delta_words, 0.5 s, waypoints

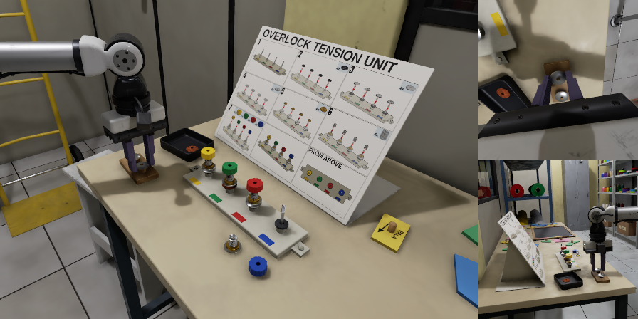R -197 382 583, 0 100 -1, -75 -1 -66, 29. Camera 417, 1 54 84, 100 -3 0

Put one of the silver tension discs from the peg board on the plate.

R right 41 up 60 near 25 ccw 4 close 5
